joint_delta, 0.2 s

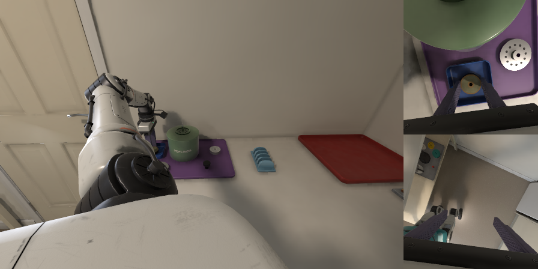R joints -11 136 37 90 -43 105 -153, 372 -334 401, 0 0 -100, 0 -100 0, 128. L joints 48 108 -101 45 -41 66 89, 51 816 28, 0 0 -100, -27 -96 0, 55. Torso joints 360. Base. Head 73 30. Camera 96 86 514, 25 83 -50, 96 -28 0

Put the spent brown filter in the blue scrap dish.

L499500501500500500501511 B500500500
